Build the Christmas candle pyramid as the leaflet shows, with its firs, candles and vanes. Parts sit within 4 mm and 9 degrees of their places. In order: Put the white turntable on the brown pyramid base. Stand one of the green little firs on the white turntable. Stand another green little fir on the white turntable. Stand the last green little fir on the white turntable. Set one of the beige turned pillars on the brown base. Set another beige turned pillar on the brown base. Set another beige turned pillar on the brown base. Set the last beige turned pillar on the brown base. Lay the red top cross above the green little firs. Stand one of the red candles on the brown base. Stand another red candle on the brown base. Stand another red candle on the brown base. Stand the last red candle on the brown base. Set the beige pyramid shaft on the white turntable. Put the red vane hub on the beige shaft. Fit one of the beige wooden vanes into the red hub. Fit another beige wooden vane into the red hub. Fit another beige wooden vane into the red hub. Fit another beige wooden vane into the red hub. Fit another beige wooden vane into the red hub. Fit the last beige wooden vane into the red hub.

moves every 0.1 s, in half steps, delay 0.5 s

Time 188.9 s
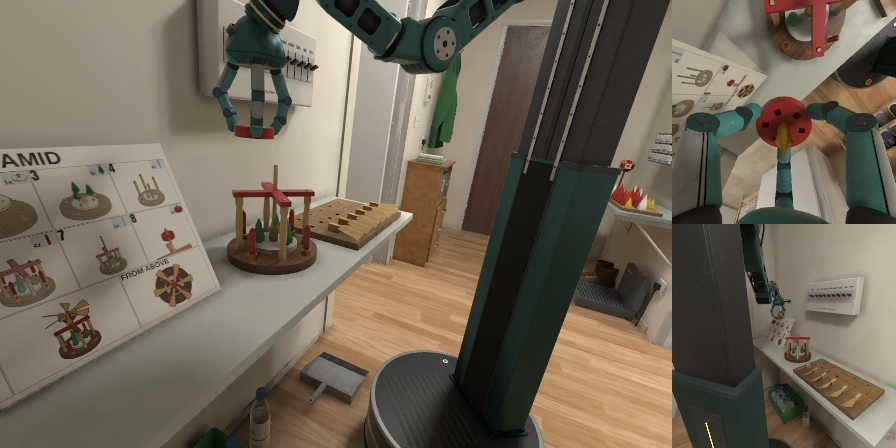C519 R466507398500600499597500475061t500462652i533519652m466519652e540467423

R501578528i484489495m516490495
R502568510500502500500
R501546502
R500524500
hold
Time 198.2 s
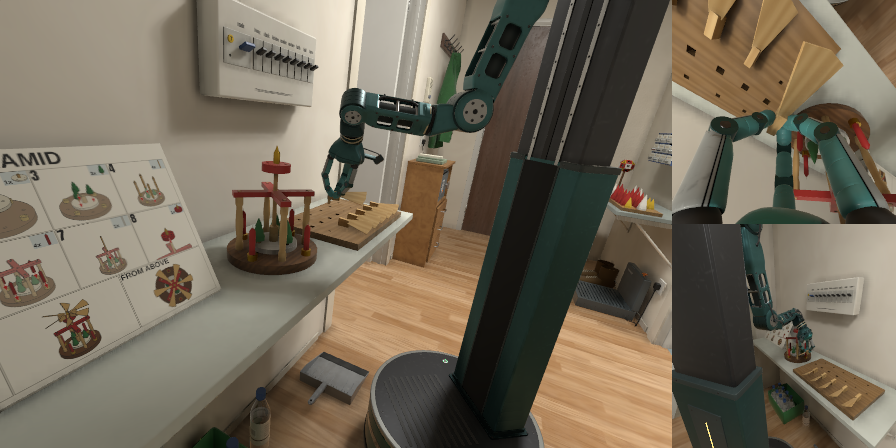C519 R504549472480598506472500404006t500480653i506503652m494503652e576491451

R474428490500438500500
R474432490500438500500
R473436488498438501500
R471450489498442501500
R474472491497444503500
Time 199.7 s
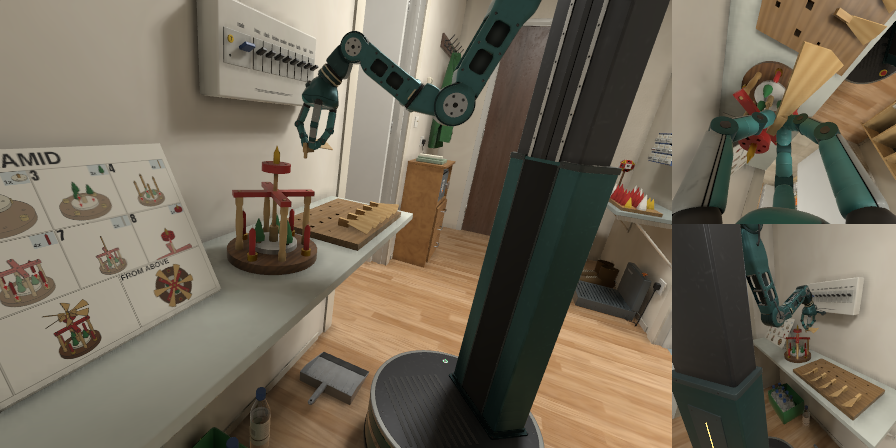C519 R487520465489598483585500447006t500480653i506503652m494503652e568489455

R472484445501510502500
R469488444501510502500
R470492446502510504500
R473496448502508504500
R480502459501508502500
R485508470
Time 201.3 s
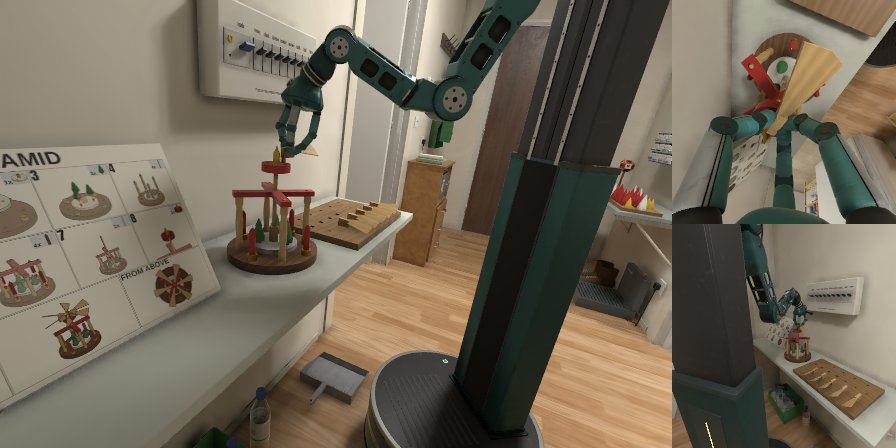C519 R476521445483598486577504437006t500480653i506503652m494503652e562487448

R490512511502458499500
R484510513502450499500
R483504512500452500500
R488500507500470500500
hold
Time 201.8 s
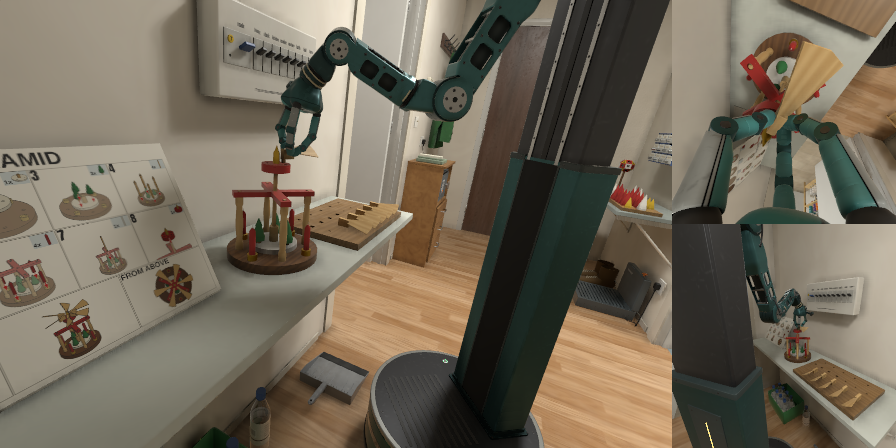C519 R476522445484598486578504438006t500480653i506503652m494503652e562487448

R505500496500506500500
R508500494500516500500
R505500496500514500500
hold
hold
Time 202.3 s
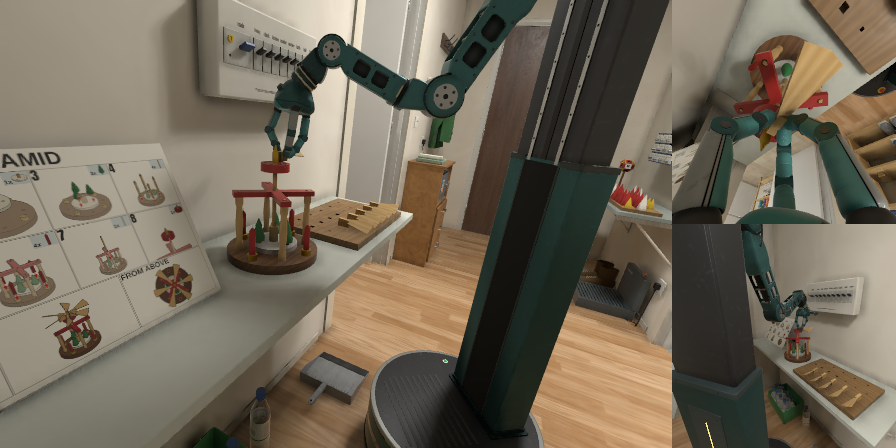C519 R473524448491598482595503469006t500480653i506503652m494503652e559485451

hold
Rt500506498i493496496m507496496
R502500499500498500500t500501500i499500500m501500500
Rt500499500i501500500m499500500
R501500502500500500500t500499500i501501500m499501500
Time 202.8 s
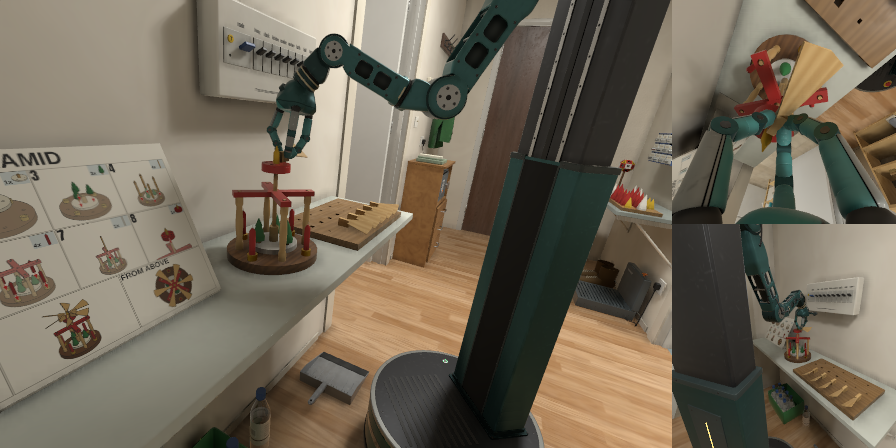C519 R474524447489598483592503462006t500480653i506503652m494503652e560486450

Rt500498499i502501499m498501499
Rt500498499i502501499m498501499
R501498502t500492499i511506500m489507500
R500496504t500491499i514508500m486508500
R501492506t500495500m488507501
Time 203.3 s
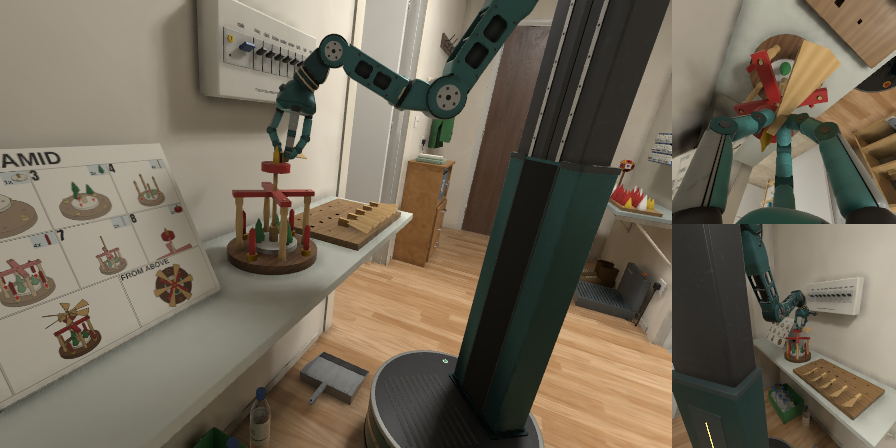C519 R474524447490598483593503463010t500478653i507504653m493504653e560486451

R502486510t500501500
R503478512t500504500
R506470513500502500500t500504500
R518474516500514500500t500503500
R531482521502526499500
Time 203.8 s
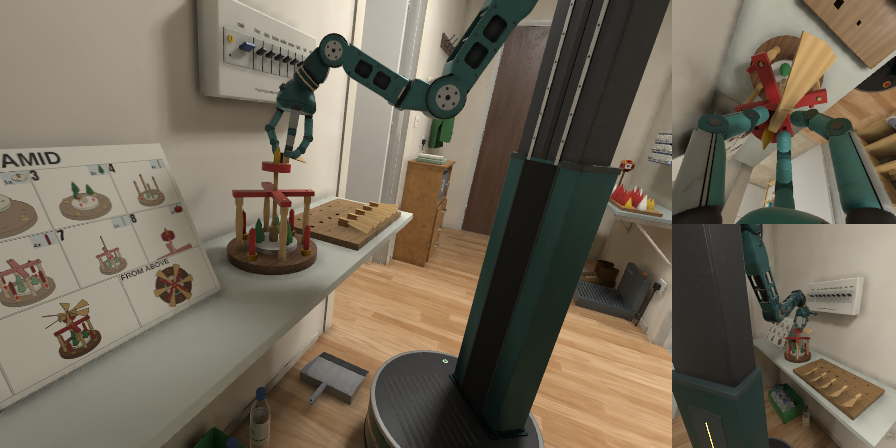C519 R474524448489598483593503462027t500471652i515509652m484509652e560486451

R545492528503540497500
R552500534503548497500
R555516541503554497500
R555528546501560497500
R553540547501562497500
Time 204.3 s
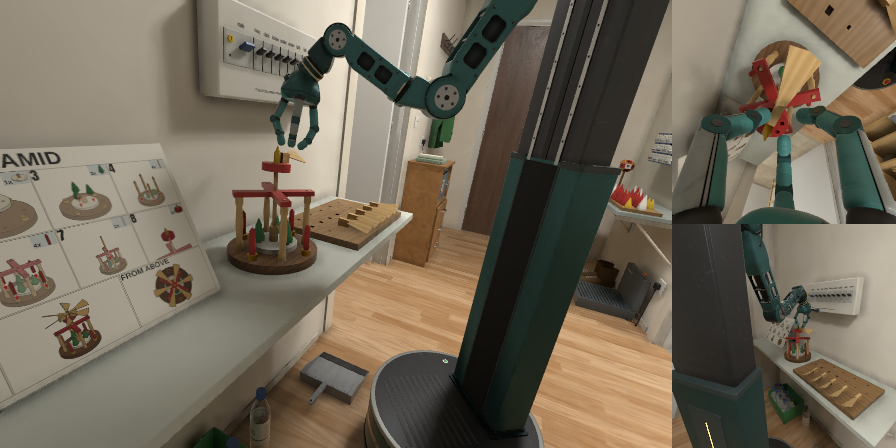C519 R476518452488598484590504456035t500473652i522513652m478513653e560486452

R549548548501560497500
R547554547501560497500
R545556548500560500500
R544560546499560503500
R544562546499560503500
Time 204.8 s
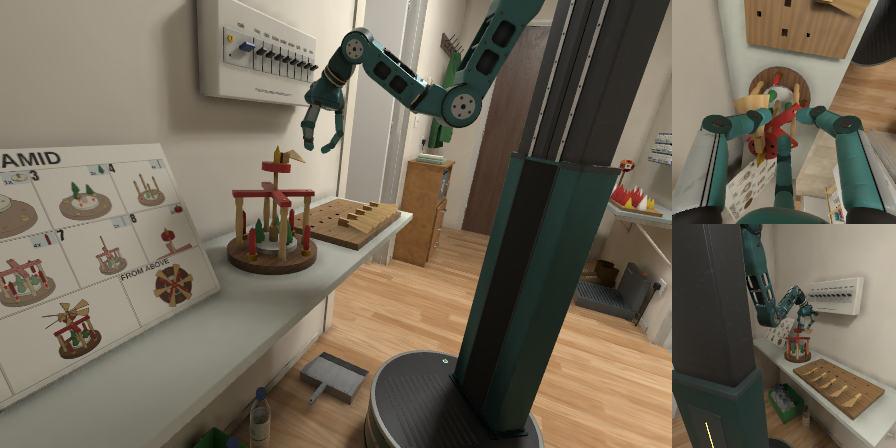C519 R490521462484598492560503420035t500474652i522513652m478513653e569490451

R542564547499560503500
R542568547500560504500
R541578543501556506500
R536586539501550506500
R528592529501538506500
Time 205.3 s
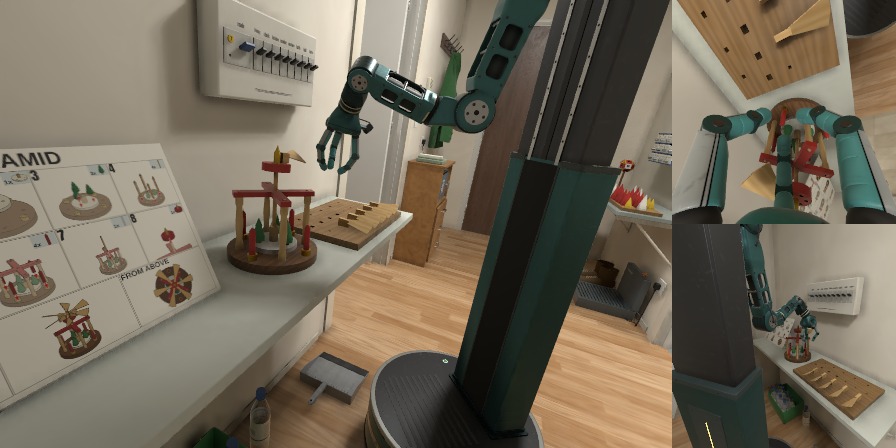C519 R502535475482598500509502400035t500474652i522513652m478513653e578492452

R517592519502524504500
R508576509501512502500
R502552504501504502500
R500526500
hold
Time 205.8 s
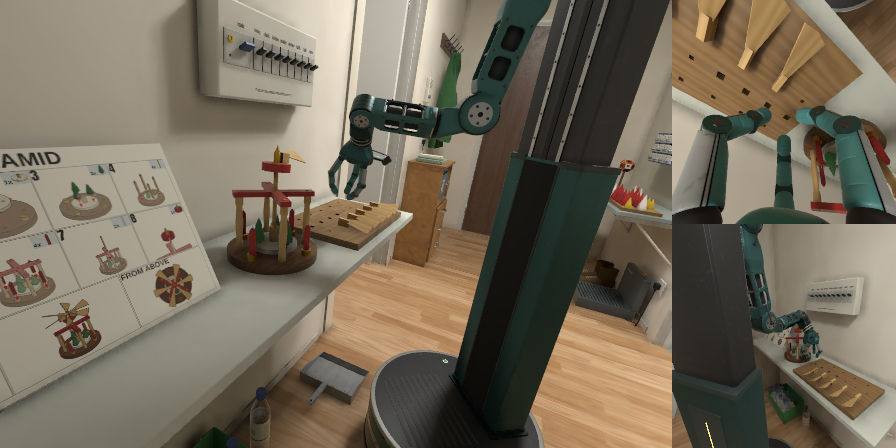C519 R512553485479598508464500407035t500474652i522513652m478513653e582493453

hold
hold
R500512500500502500500t500502500i498499500m503498500
R499524498t500504500i496498500m505497500
R499528498t500504500
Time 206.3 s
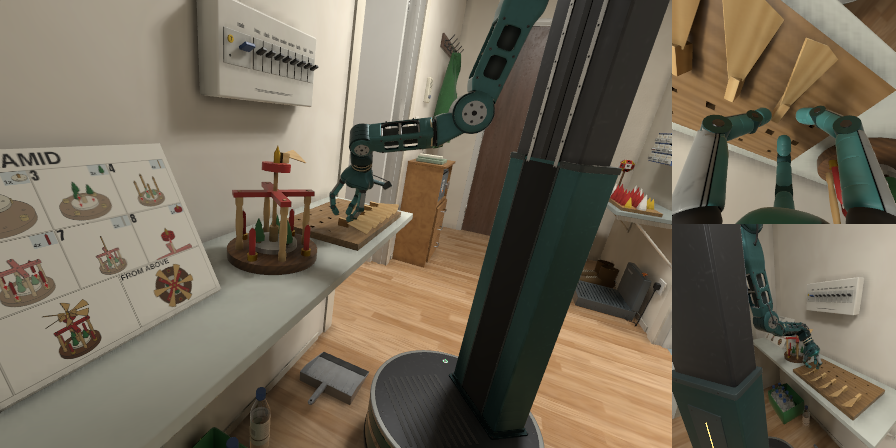C519 R514570488478597511454500411035t500474652i522513652m478513653e579492454

R498524501501500502500t500504500i496498500m505497500
R500514500t500504500i496498500m505497500
Rt500504500i496498500m505497500
Rt500499500i496498500m505497500
R500500500t500499500i496498500m505497500
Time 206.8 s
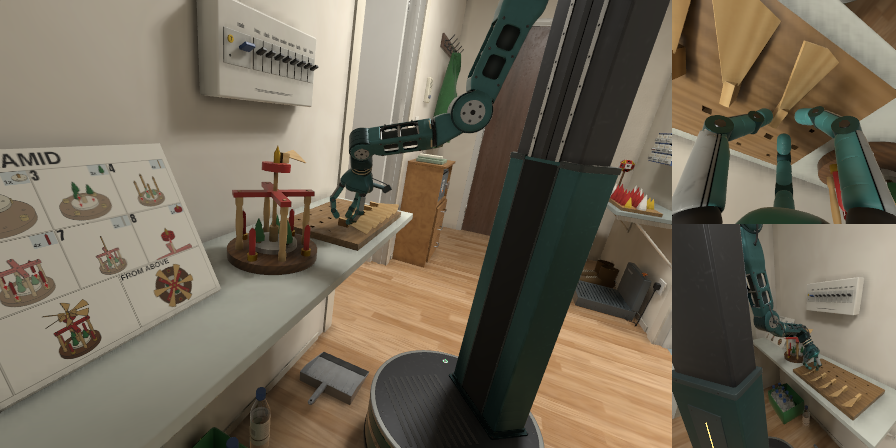C519 R514573488478597512453500412029t500477652i520512652m481511653e578492454

Ri496498500m505497500
Ri496497500m505497500
Ri496497500m506497499
Ri495497500m506497499
Ri495497500
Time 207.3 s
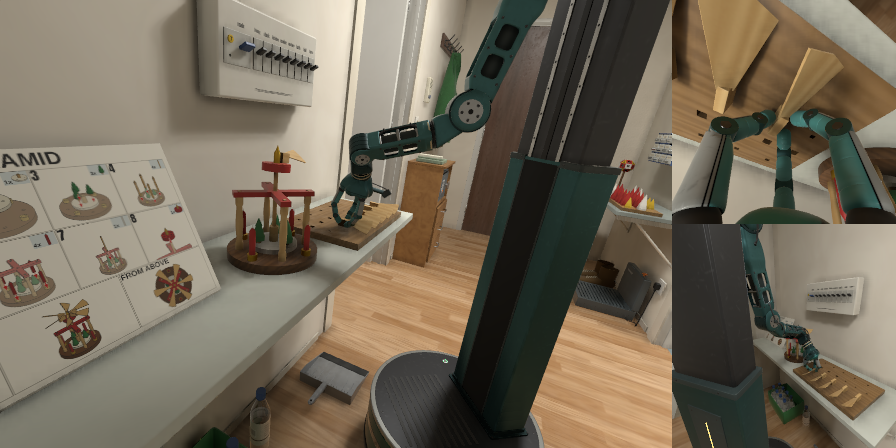C519 R514576488477597512453500412019t500479653i515509652m487507653e577492454

Ri495497499m501500499
Rt500502499i498499499m502499499
R500496500t500506498i494496496m508496496
R500482500t500510496i489494493m513493493
R500464500t500513495i486492491m516491490
